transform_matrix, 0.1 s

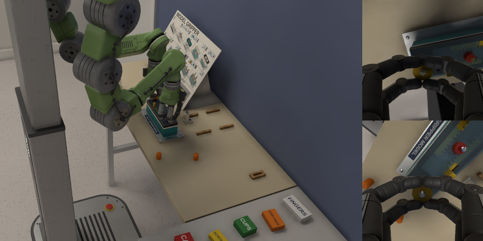R 336 -69 85, 0 0 -100, 76 65 0, 0, tips 19 -7 130, 18 7 131, -18 8 132, -18 -8 131. L 336 81 88, 1 0 -100, -23 -97 -1, 0, tips 19 8 130, 18 -8 129, -18 -8 130, -18 8 129. Base. Camera -235 -1213 1050, 38 70 -60, 90 -42 8
right matrix: -0.654 0.757 0.005 0.336 0.757 0.654 0.001 -0.069 -0.002 0.005 -1.000 0.085; gripper: 0.000; thumb: 0.019 -0.007 0.130; index: 0.018 0.007 0.131; middle: -0.018 0.008 0.132; ring: -0.018 -0.008 0.131
left matrix: 0.973 -0.232 0.008 0.336 -0.232 -0.973 0.004 0.081 0.007 -0.005 -1.000 0.088; gripper: 0.000; thumb: 0.019 0.008 0.130; index: 0.018 -0.008 0.129; middle: -0.018 -0.008 0.130; ring: -0.018 0.008 0.129
base: 0.000 0.000 0.000

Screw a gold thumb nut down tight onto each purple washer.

right matrix: -0.197 0.980 -0.004 0.336 0.980 0.197 0.001 -0.070 0.002 -0.004 -1.000 0.084; thumb: 0.019 0.002 0.125; index: 0.018 -0.007 0.122; middle: -0.018 -0.008 0.122; ring: -0.018 0.006 0.123
left matrix: 0.733 -0.681 0.000 0.334 -0.681 -0.733 0.001 0.081 -0.001 -0.001 -1.000 0.084; thumb: 0.018 0.001 0.125; index: 0.018 0.003 0.123; middle: -0.018 0.004 0.123; ring: -0.018 -0.004 0.123
